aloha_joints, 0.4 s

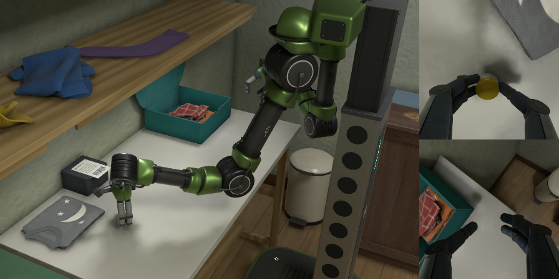R joints 46 -9 136 54 -97 107, 411 -384 128, 40 -7 -91, -69 -68 -25, 40, tips 0 -29 145, 12 28 147, -12 28 147. L joints 44 18 93 42 -104 104, 480 509 32, 0 0 -100, 71 -70 0, 30, tips 0 23 145, 12 -24 146, -12 -25 146. Torso joints 557. Base. Camera -304 1533 1040, 38 -78 -49, -89 -45 3
[0.770, 0.310, 1.614, 0.725, -1.824, 1.818, 0.24, 0.000, 0.023, 0.145, 0.012, -0.024, 0.146, -0.012, -0.025, 0.146, 0.799, -0.162, 2.367, 0.949, -1.695, 1.863, 0.31, 0.000, -0.029, 0.145, 0.012, 0.028, 0.147, -0.012, 0.028, 0.147, 0.557, 0.000, 0.000, 0.000]

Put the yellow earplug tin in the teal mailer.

[0.730, 0.287, 1.764, 0.755, -1.885, 1.897, 0.12, 0.000, 0.013, 0.142, 0.012, -0.016, 0.144, -0.012, -0.016, 0.144, 0.800, -0.162, 2.367, 0.949, -1.695, 1.863, 0.32, 0.000, -0.028, 0.145, 0.012, 0.028, 0.147, -0.012, 0.027, 0.147, 0.557, 0.000, 0.000, 0.000]
